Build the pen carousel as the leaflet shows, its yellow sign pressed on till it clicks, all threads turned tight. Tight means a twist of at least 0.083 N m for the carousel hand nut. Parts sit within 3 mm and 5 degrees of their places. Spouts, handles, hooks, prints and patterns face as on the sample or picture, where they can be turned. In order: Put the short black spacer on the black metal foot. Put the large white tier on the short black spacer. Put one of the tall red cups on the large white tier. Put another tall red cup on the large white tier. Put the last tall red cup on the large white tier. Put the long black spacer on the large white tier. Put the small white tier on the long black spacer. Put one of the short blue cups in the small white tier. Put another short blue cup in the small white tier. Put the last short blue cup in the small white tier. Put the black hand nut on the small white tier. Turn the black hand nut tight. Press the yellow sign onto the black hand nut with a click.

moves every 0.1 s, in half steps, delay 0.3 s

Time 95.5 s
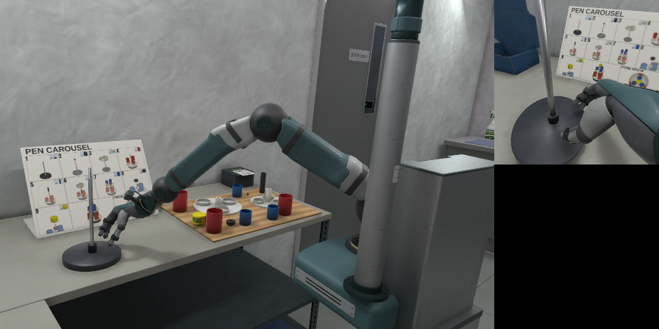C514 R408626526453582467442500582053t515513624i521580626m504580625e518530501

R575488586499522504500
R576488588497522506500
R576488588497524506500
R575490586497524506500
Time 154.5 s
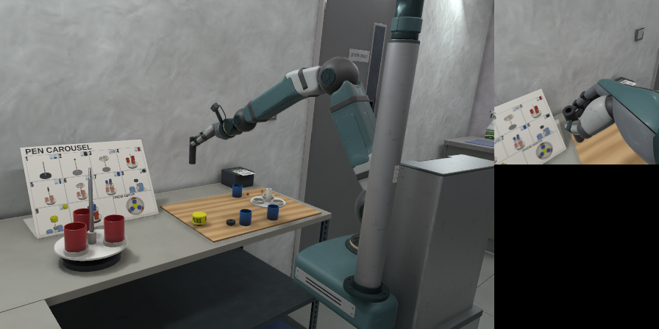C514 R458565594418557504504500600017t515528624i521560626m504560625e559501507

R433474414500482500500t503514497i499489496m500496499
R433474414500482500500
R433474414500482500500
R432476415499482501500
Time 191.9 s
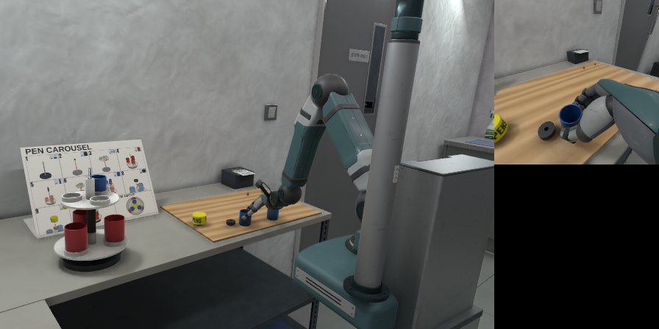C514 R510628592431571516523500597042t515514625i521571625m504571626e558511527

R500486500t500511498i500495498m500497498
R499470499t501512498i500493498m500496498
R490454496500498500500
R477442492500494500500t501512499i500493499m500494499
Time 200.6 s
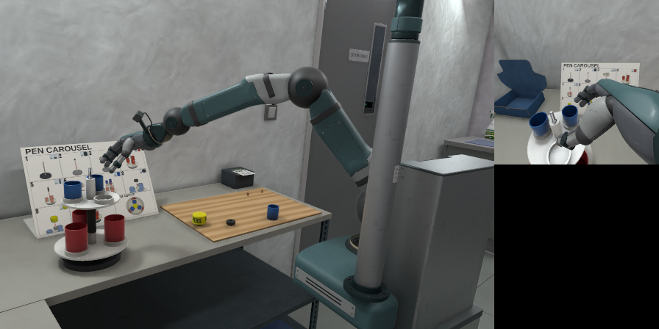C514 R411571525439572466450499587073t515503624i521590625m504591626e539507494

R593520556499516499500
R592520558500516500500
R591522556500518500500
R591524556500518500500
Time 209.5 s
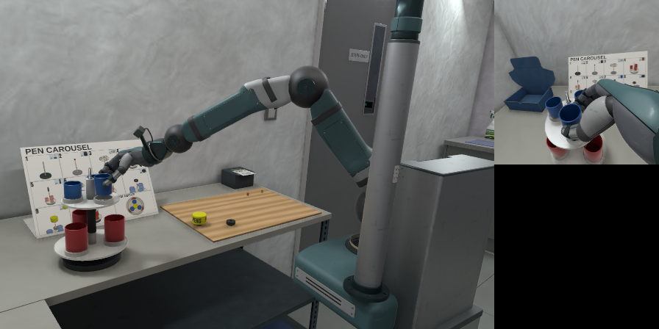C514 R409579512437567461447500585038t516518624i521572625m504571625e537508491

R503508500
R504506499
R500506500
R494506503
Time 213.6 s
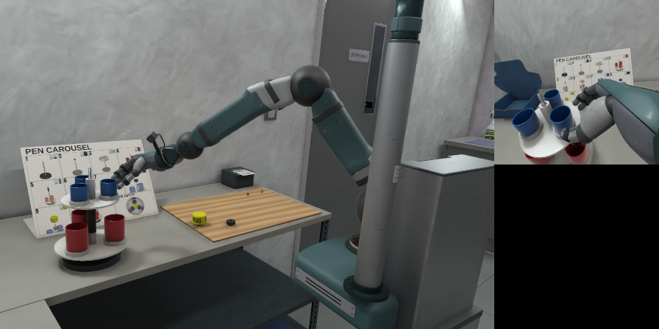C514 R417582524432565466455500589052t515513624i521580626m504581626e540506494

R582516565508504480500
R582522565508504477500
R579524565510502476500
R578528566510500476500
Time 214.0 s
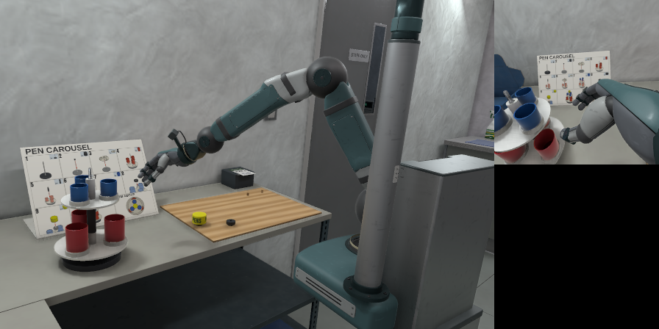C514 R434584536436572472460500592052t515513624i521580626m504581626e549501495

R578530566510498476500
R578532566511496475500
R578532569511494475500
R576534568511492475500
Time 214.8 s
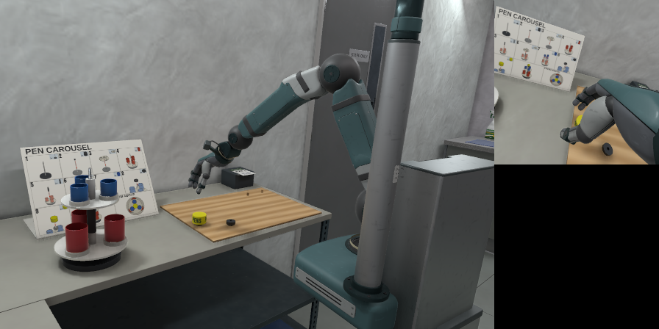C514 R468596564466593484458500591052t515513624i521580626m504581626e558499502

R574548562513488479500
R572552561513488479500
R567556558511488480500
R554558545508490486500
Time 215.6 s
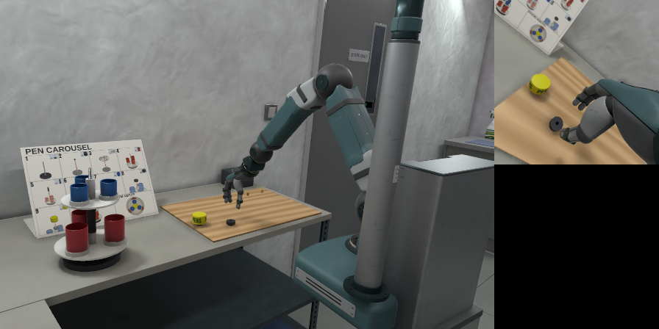C514 R498618589498600498443501582052t515513624i521580626m504581626e558505517

hold
hold
hold
hold
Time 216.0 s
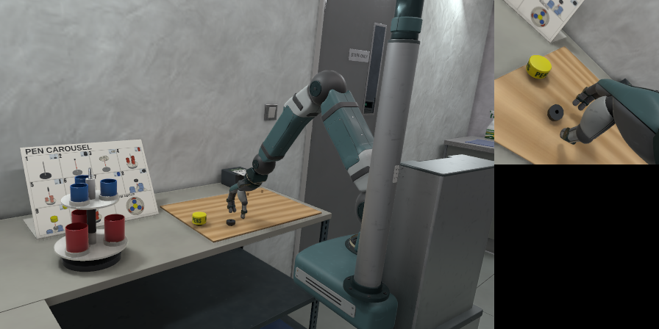C514 R501627592500600500442500581052t515513624i521580626m504581626e556509522

Rt500497501i499504501m501495498
Rt500490501i497512501m501482488
Rt500481500i495519500m501469471
Rt500479498i495519497m502470458
Ri497512497m501485466
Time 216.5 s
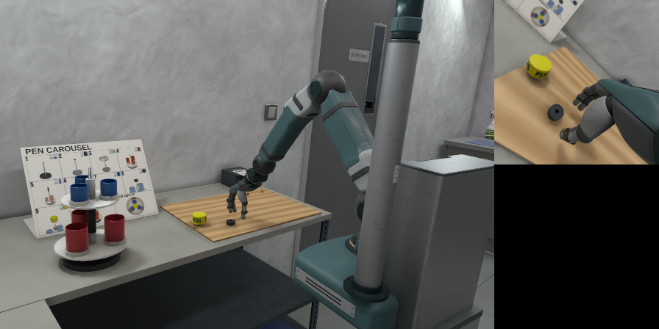C514 R501627592500600500442500581054t515511625i521583626m504577624e556509522

Rt501493498m501495480
Rm501499492
Rm500499496
Rt500499500
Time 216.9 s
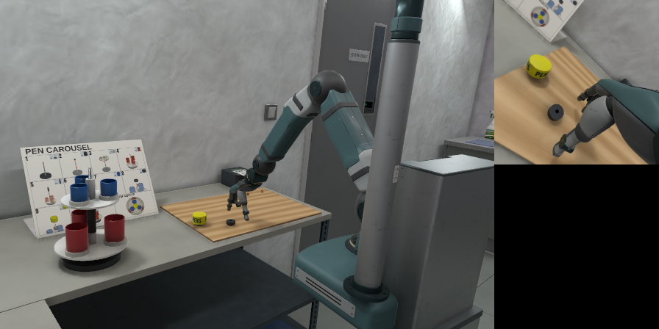C514 R501627592500600500442500581069t515490624i516603625m506545580e556509522

R497502500t500513501i500492501
R492512494500498500500t500517501i500488501
R484520490i500488501
R482524487500496500500t500512500i500492499
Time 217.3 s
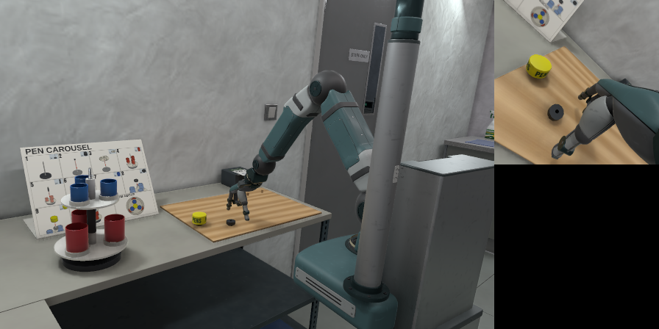C514 R501627592500600500442500581071t515488623i515605624m506544574e556509522

R480524486500496500500i500491499
R484520487500496500500t500507500i500490499
R489514492t500505500i500495500
R493508496t500504500i500495500
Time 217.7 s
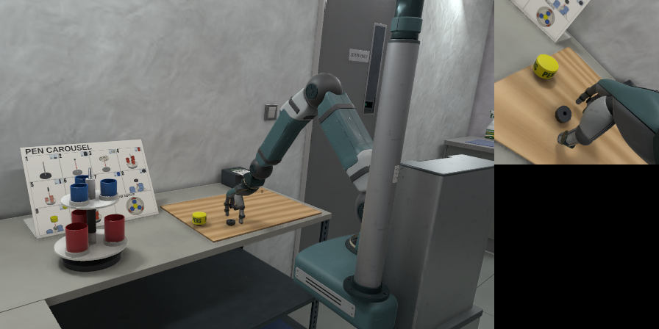C514 R498631590500600500440500580044t515508624i515589626m506544574e553511523

Rt500499500i500499500
Rt500503500i500495500m500500499
Rt500499500i500499500m500499500
Rt500501500m500500501
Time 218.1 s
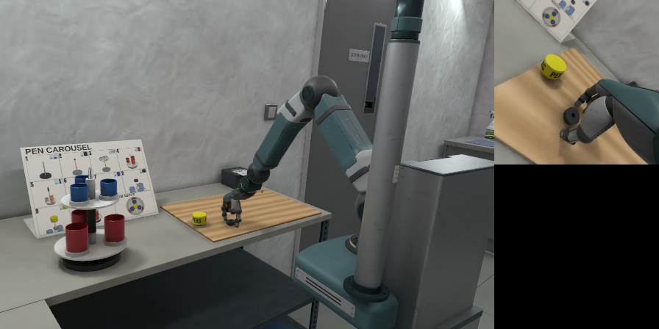C514 R496634588500600500439500579034t515514624i515581625m506544574e551513524

Rt500504500i500495500
Ri500495500
Rt500505500
Rt500504500i500496500m500500499
Rt500504500i500496500
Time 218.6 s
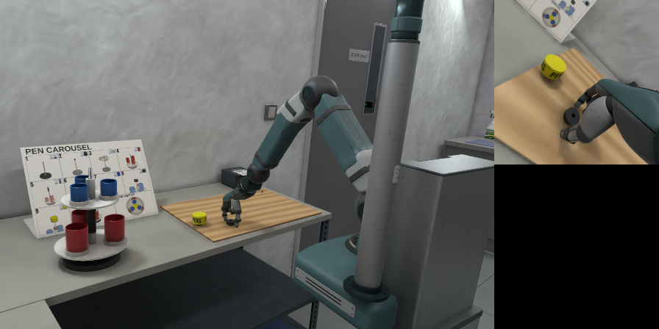C514 R496634588500600500439500579031t515515624i515578625m506544575e551513524

Rt500504500i500496500
Rt500504500i500496500
Rt499504500i499496500
Rt499504500i499496500
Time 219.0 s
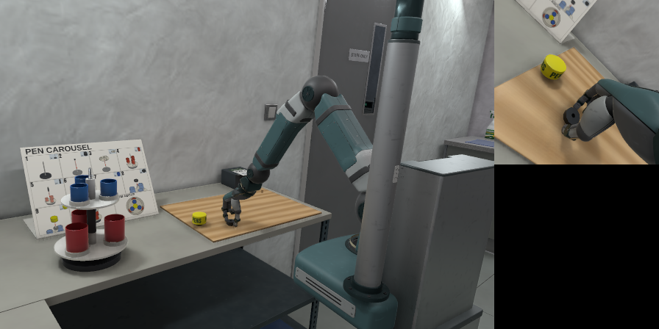C514 R496634588500600500439500579023t516520624i516572625m506544574e551513524

Rt500504500i500495500
Rt501503499i501496499
Rt501508498i501491498m500500498
Rt501513497i501488496m500500497
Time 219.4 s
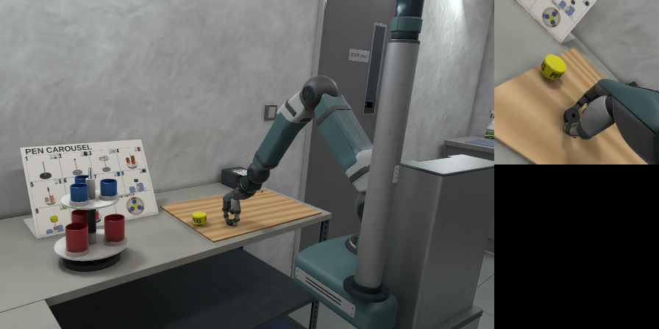C514 R496634588500600500439500579017t515524624i515569626m506544574e551513524

Rm500500497
R500496500t501514497i502487497m500500497
R500492500i502488497m500500497
Rm500500497
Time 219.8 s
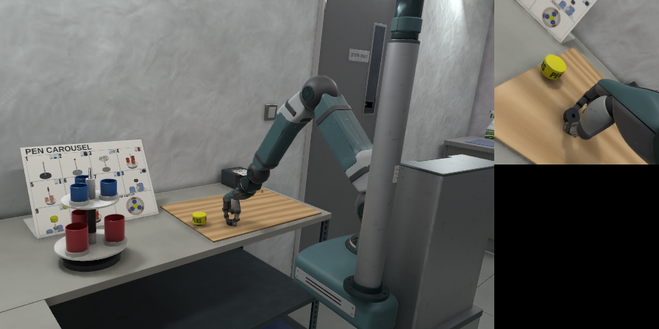C514 R496634588500600500439500579016t515525624i515567625m506544572e551513524

hold
Rt501513497m500500497
hold
R500498500m500500497
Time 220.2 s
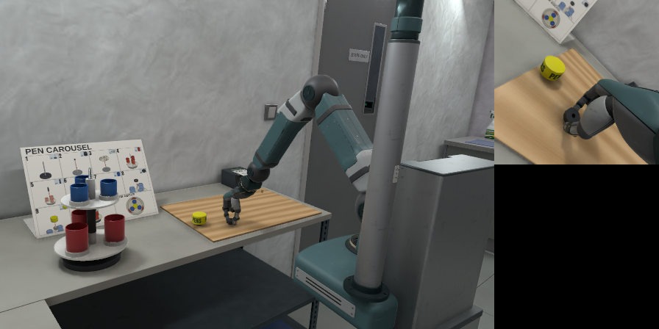C514 R496633588500600500439500579015t515525624i515567625m506544568e551512523

R500490500e500490500
R500478500e500478500
R501466499m500501498e500466500
R501456499e501458499
R500446500e504452496
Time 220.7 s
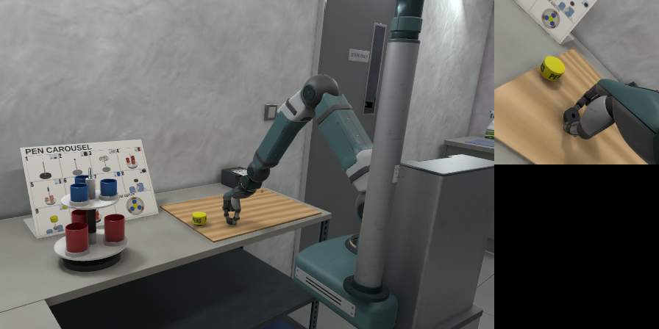C514 R496632588500600500439500579015t515525624i515567625m506544564e551512523

R500450500e503454497
R500456500e500458500
R500460500e499460501
R500460500e500458500
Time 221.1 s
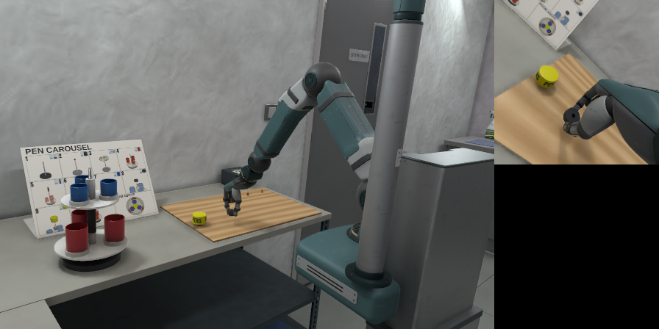C514 R496623588500600500439500579016t515525624i515567625m506545563e552503523

R500458500e500458500
R500458500e500458500
R500458500e500458500
R500456500e500458500
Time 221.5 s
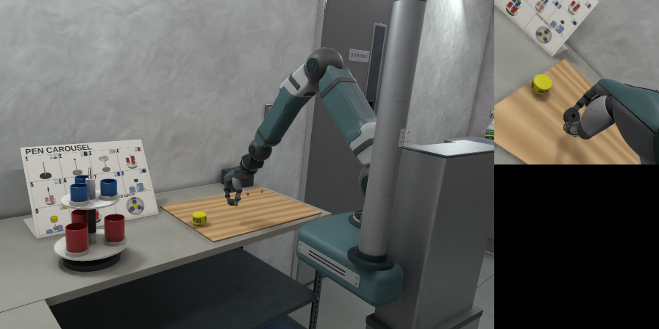C514 R496613588500600500439500579016t515525624i515567625m506545562e552494522

R500458500e500458500
R500460500e500458500
R500462500e499460501
R500468500e496464504
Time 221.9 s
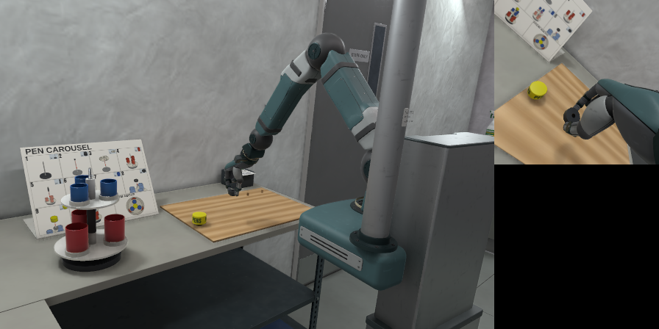C514 R496604588500600500439500579016t515525624i515567625m506545562e552485522

R500480500e496474504
hold
hold
hold
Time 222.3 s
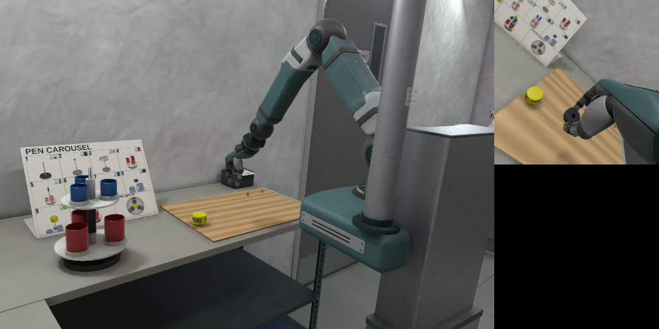C514 R496596588500600500439500579016t515525624i515567625m506545562e552476523

hold
hold
R490482493500496500500
R479464484500494500500
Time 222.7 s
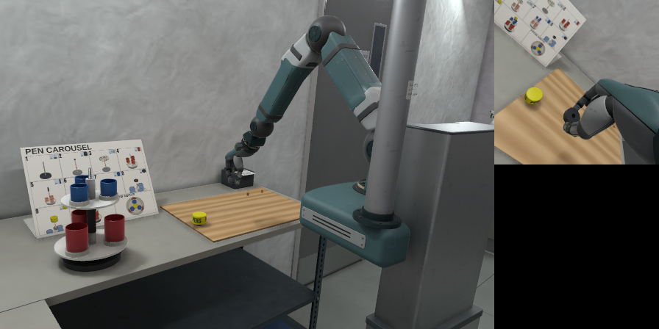C514 R496595588500600500439500579016t515525624i515567625m506545562e551475523

R469446475500492500500
R460436469500490500500
R448428462500488500500
R438426455500486500500
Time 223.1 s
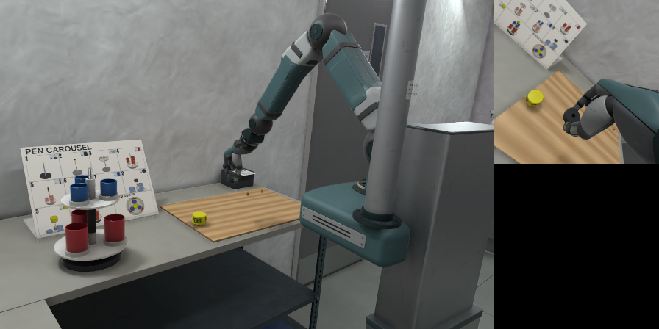C514 R494592587500600500437500578016t515525624i515567625m506545562e552473521

R431430448500484500500
R425436445500482500500
R419444439500480500500
R415452438500480500500
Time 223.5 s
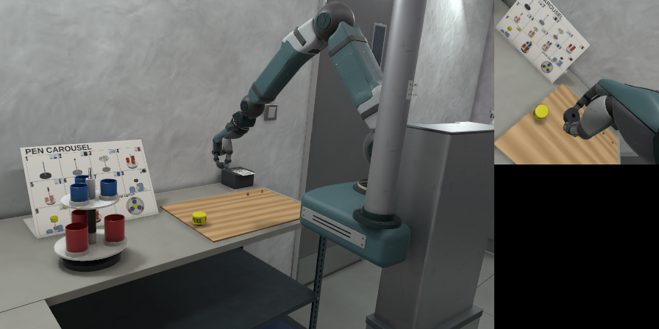C514 R483577579500600500430500572016t515525624i515567625m506545562e553468513

R412462435500482500500
R411470434499482501500
R409478432500480500500
R409486429500480500500
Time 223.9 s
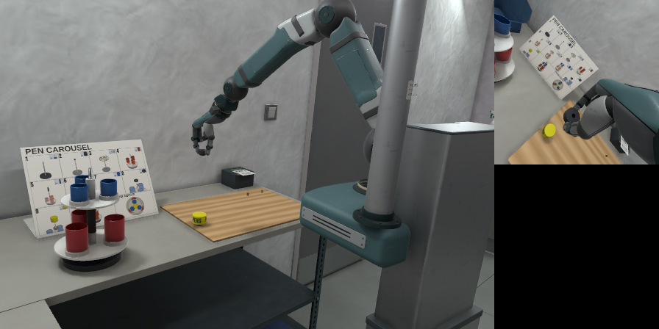C514 R467565567500600500421500561016t515525624i515567625m506545562e551466506

R408492428499482501500
R408498431499482501500
R408500431501482501500
R408502431500484503500
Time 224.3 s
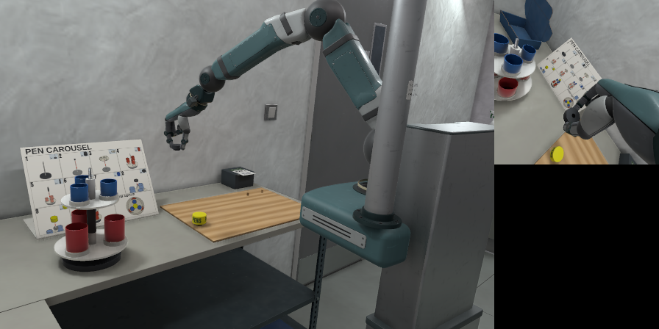C514 R448560553501600500413500549016t515525624i515567625m506545562e544469503

R409504429499484501500
R409506429500484500500
R409508432500484500500
R415510435500486503500
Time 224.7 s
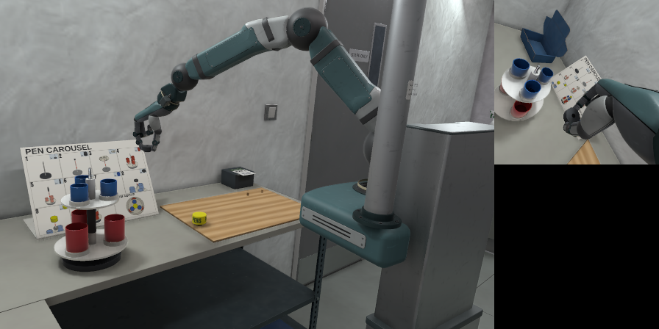C514 R429560539500600500407500537016t515525624i515567625m506545562e533475500

R425514442500490503500
R438516452500492503500
R452516463500494500500
R466514472500494500500
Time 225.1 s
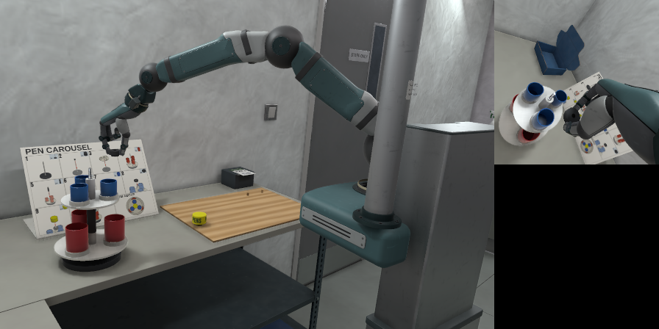C514 R410561525501600500404501526016t515525624i515567625m506545562e521487497

R482510484
hold
R500498500500500503500
hold
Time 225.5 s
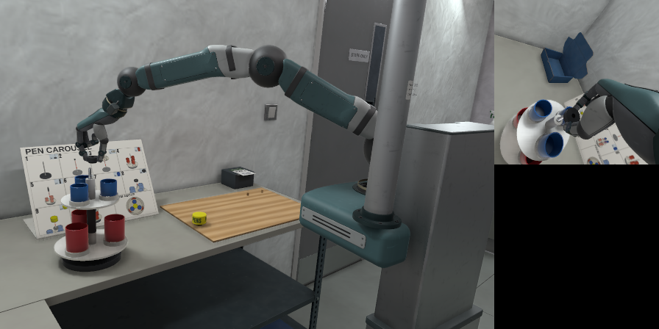C514 R399565516501600500402501521016t515525624i515567625m506545562e513498495

hold
R499508501499502501500
R499514504497504500500
R499516507497504500500
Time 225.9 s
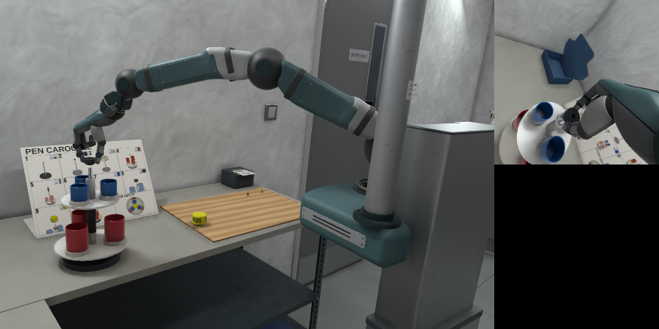C514 R398565516500600500402500521016t515525624i515567625m506545562e513499495

R499510504
R499506499
hold
R501502496
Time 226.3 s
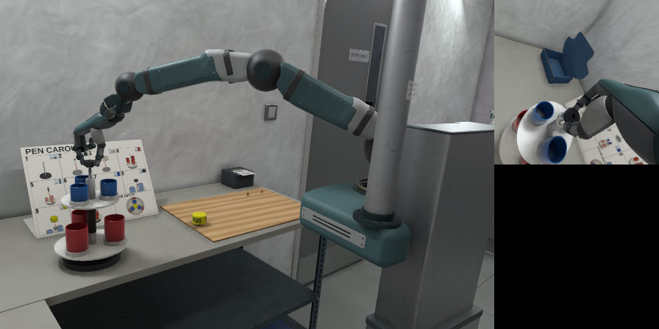C514 R398568516500600499403500523016t515525624i515567625m506545562e512500495

R504502499
R504502501
R503502503
R500504503
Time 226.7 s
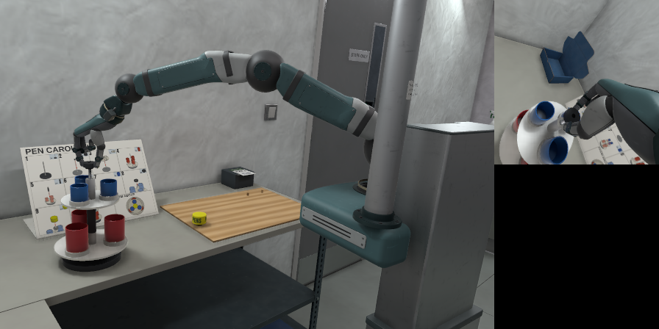C514 R398568516499600499403500523016t515525624i515567625m506545562e512500495

R499506501
hold
hold
hold
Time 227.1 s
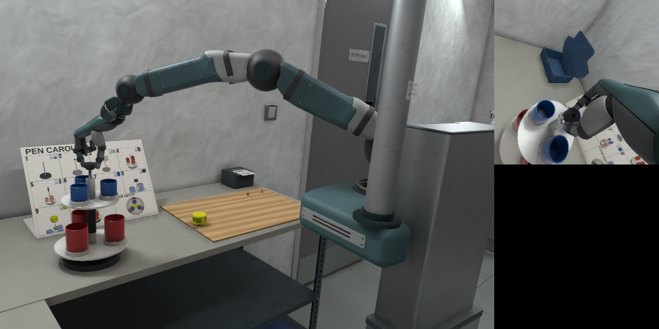C514 R398569516499600499403500523016t515525624i515567625m506545562e512500495

R501510499
R500522500
R500526500
R500522500
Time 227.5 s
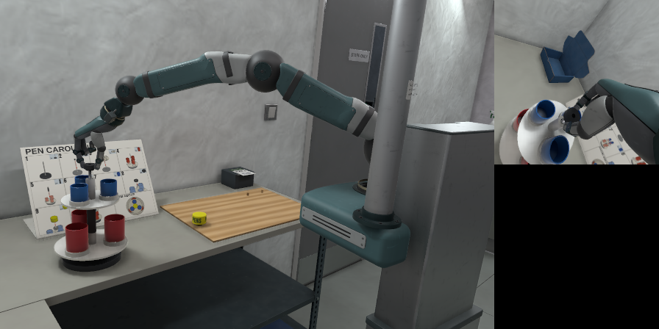C514 R398570516499600499403500523016t515525624i515567625m506545562e512500495

R500512500
hold
R500504500
hold
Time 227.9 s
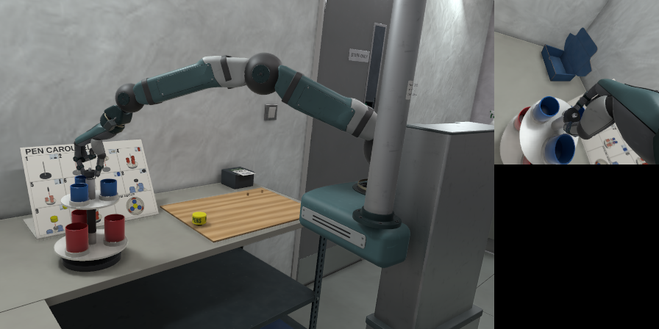C514 R398575516499600499403500523016t515525624i515567625m506545562e511502495

Rt501510498i501491498
R504502499501498499500t500503499i500497499
R508500497504496499500t500499500i500501500
R520500506t500496500i500502500
R531500517501502499500t500494500i501503500
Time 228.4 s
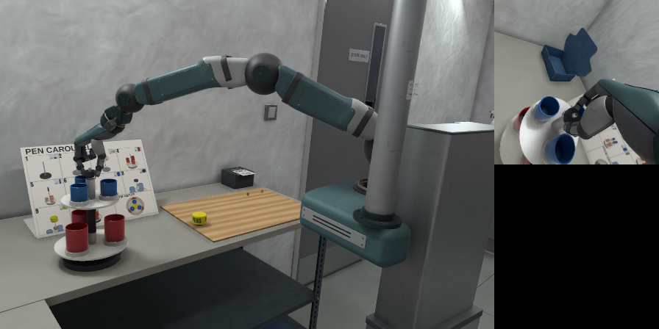C514 R398575516499600499403500523016t515525624i515567625m506545562e511502495

R541500518499504499500t500485500i501513499m500499505
R545502508i501511499m500499506
R542500494i501508499m500501507
R537498483i501503500m500500506
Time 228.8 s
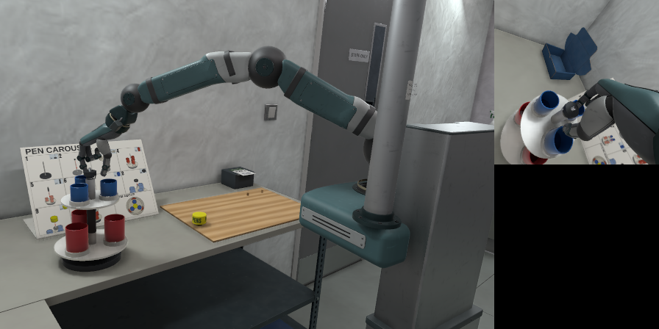C514 R402574518500600500403500522025t515521624i514578626m506545563e513498496

R528498472500496500500m500500505
R518498462500494500500i503495501m500499504
R501500456500492500500i504493501
R484500459501492499500i504495501
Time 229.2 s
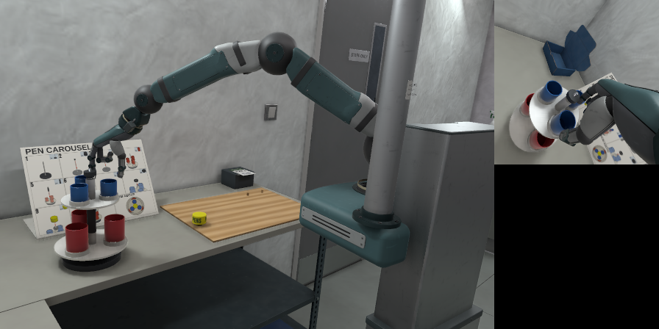C514 R410575518500600500403500524044t515510624i513592624m506544571e519490495

R470502470i504500501
R466502486
R463504503i501507500
R465504516i500512500
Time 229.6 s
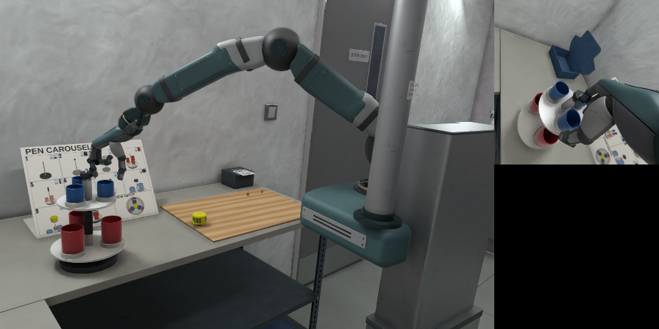C514 R410574511500600500402500519037t515509624i516580625m506543574e520487493

R472504531500504500500i499517500
R486502540500506500500i498516500
R503500542500506500500i497513499
R516502538500506500500
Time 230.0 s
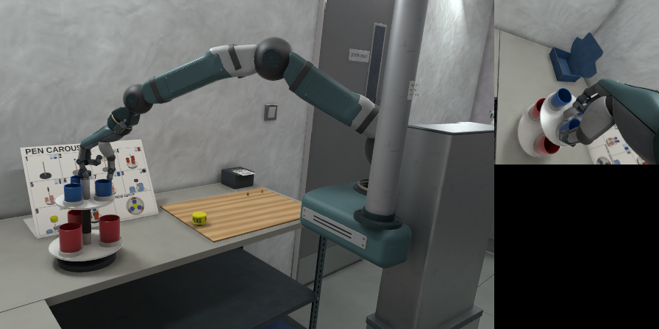C514 R404575510500600501402500518036t515510624i519578625m506543574e516493492

R524502530500506500500i496506499
R531500520i495503500
R534500506i495500500
R530498493i495498500
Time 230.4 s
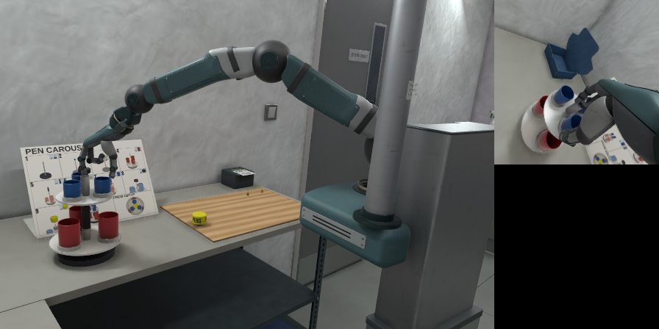C514 R405575516500600501402500522042t515510624i519590625m506543574e515494495

R520500477500498500500i499494500
R510500470500496500500i501494500
R497500472500496500500
R486500475500496500500
